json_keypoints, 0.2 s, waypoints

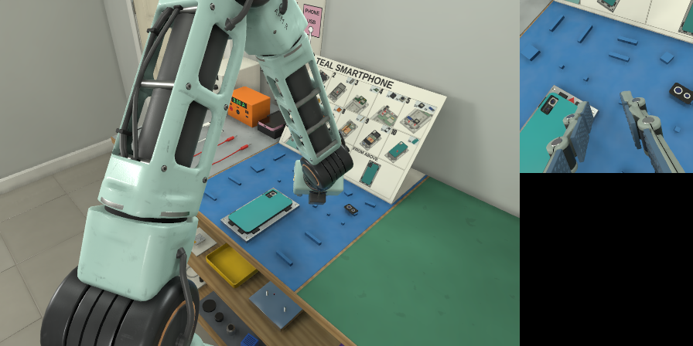R 569 -112 84, 64 13 -76, 20 -98 0, 38. Base. Camera -120 -171 647, 77 21 -60, 26 -96 0
{"arm": {"points": [491.7, -127.3, 174.6, 562.9, -83.2, 83.9, 574.4, -140.0, 83.9]}, "base": [0.0, 0.0, 0.000]}

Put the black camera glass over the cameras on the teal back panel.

{"arm": {"points": [500.9, -163.5, 173.8, 564.5, -108.9, 83.2, 584.7, -163.2, 83.1]}, "base": [0.0, 0.1, 0.000]}
